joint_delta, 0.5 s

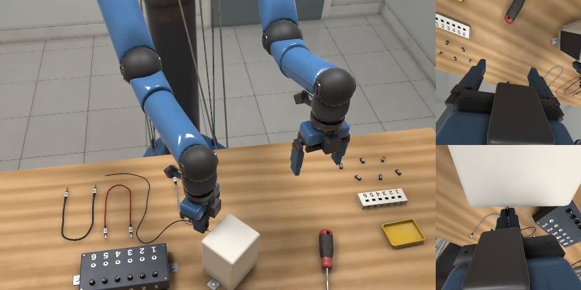R joints -9 37 55 0 -92 -33, 640 -130 72, 0 0 -100, 67 -74 0, 6. L joints -7 40 73 0 -113 7, 645 149 202, 0 0 -100, 0 -100 0, 94. Torso joints 726. Camera 1221 -284 982, -65 22 -73, 32 95 0

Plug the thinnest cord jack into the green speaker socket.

R503544422501534601494 L500500501500499500500
